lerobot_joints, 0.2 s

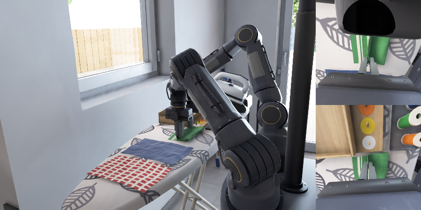R joints 5 23 1 103 -25 55 -80, 447 -276 948, 0 0 -100, -100 -1 0, 3. L joints -38 59 10 70 -25 68 -32, 445 -155 946, 0 0 -100, -100 0 0, 8. Torso joints 511. Base. Camera -66 877 1399, 49 -83 -26, -86 -50 -5
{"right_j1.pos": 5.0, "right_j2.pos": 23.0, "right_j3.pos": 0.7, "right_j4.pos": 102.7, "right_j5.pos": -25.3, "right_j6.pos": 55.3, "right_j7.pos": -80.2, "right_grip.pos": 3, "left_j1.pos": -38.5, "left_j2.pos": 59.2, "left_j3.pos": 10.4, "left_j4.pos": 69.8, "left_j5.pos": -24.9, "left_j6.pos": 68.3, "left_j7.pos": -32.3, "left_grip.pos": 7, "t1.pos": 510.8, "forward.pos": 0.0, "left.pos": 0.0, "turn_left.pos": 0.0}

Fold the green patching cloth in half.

{"right_j1.pos": 5.3, "right_j2.pos": 24.3, "right_j3.pos": 0.4, "right_j4.pos": 102.9, "right_j5.pos": -25.7, "right_j6.pos": 53.7, "right_j7.pos": -79.9, "right_grip.pos": 2, "left_j1.pos": -38.2, "left_j2.pos": 60.1, "left_j3.pos": 10.1, "left_j4.pos": 70.0, "left_j5.pos": -25.2, "left_j6.pos": 67.1, "left_j7.pos": -32.3, "left_grip.pos": 5, "t1.pos": 510.9, "forward.pos": 0.0, "left.pos": -0.1, "turn_left.pos": 0.0}
